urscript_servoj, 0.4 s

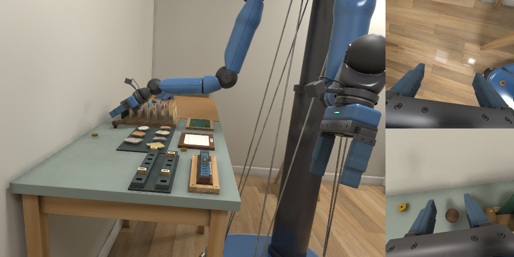R joints 36 7 78 12 -31 165, 558 -529 73, 72 -38 -58, -47 -88 -1, 55. L joints 39 3 113 7 -99 114, 429 460 161, 31 9 -95, -45 -87 -23, 94. Torso joints 781. Base. Camera 896 736 348, -50 -83 -25, -86 50 7
servoj([0.6225, 0.1170, 1.3620, 0.2119, -0.5469, 2.8884]) # right
rq_move(106) # right
servoj([0.6789, 0.0554, 1.9719, 0.1308, -1.7198, 1.9984]) # left
rq_move(0) # left
set_torso([0.781])
set_base([0.000, 0.000, 0.0000])

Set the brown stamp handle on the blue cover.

servoj([0.6172, 0.1431, 1.2166, 0.2547, -0.4303, 2.8405]) # right
servoj([0.6797, 0.0553, 1.9719, 0.1313, -1.7197, 1.9978]) # left
set_base([0.000, 0.000, 0.0001])
